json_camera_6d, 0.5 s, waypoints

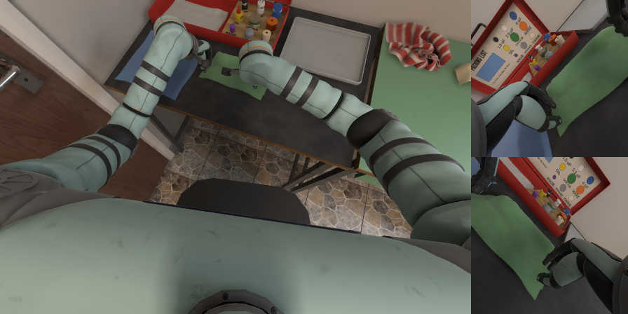R 72 -249 602, 2 29 96, 36 -89 27, 15, tips 13 25 104, 18 53 105, 3 53 105. L -101 -315 627, 2 29 96, -35 90 -27, 15, tips 13 -25 104, 18 -53 105, 4 -54 105. Base. Head 8 66. Camera 548, -2 -30 -95
{"right": {"position": [0.072, -0.249, 0.602], "rotation": [-0.933, -0.338, 0.119, 0.358, -0.895, 0.266], "gripper": 0.015, "thumb": [0.013, 0.025, 0.104], "index": [0.018, 0.053, 0.105], "middle": [0.003, 0.053, 0.105]}, "left": {"position": [-0.101, -0.315, 0.627], "rotation": [0.935, 0.333, -0.122, -0.354, 0.896, -0.269], "gripper": 0.015, "thumb": [0.013, -0.025, 0.104], "index": [0.018, -0.053, 0.105], "middle": [0.004, -0.054, 0.105]}, "base": [0.000, 0.000, 0.000], "head": [0.140, 1.152]}

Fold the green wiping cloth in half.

{"right": {"position": [0.072, -0.254, 0.587], "rotation": [-0.933, -0.338, 0.120, 0.358, -0.894, 0.269], "gripper": 0.016, "thumb": [0.013, 0.025, 0.104], "index": [0.018, 0.053, 0.105], "middle": [0.003, 0.052, 0.106]}, "left": {"position": [-0.101, -0.319, 0.611], "rotation": [0.932, 0.341, -0.124, -0.363, 0.893, -0.268], "gripper": 0.016, "thumb": [0.013, -0.025, 0.104], "index": [0.018, -0.053, 0.105], "middle": [0.004, -0.053, 0.105]}, "base": [-0.001, -0.001, 0.000], "head": [0.140, 1.151]}
